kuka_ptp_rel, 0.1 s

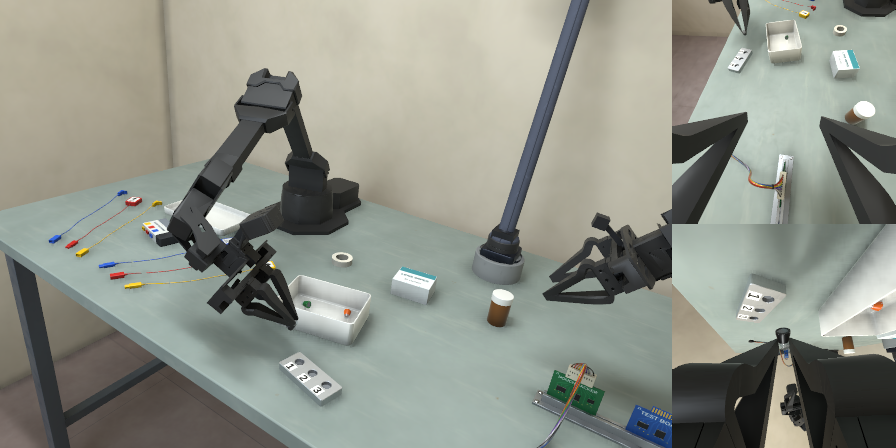R joints 17 40 74 57 78 -112, 494 -160 876, -27 77 -58, -94 -34 -1, 10. L joints 36 -7 118 45 43 103, 329 151 981, 12 -69 -72, -99 -8 -9, 66. Camera 953 203 1290, -76 -50 -41, -57 82 8

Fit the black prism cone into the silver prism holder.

R: PTP_REL {A1 0.01, A2 1.91, A3 -0.91, A4 1.82, A5 -0.17, A6 -0.64}
R: GRIP(6.5)
